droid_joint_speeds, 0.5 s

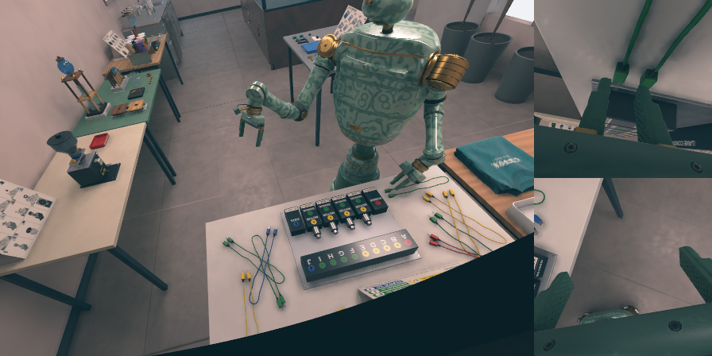R joints 38 4 8 101 123 148 112, 541 -309 308, 42 0 -91, 0 -100 0, 110. L joints -49 -12 25 119 77 -65 -66, 146 252 38, 56 -35 -75, 52 85 -1, 26. Torso joints 484. Base. Camera 1033 443 985, -40 -55 -73, -71 69 -13

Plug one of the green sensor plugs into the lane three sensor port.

[0.00, 0.00, 0.00, 0.00, 0.00, 0.01, 0.00, 0.00, 0.02, 0.04, -0.09, -0.05, -0.07, 0.11, 0.01, 0.77, -0.001, 0.000, 0.000, 0.000]
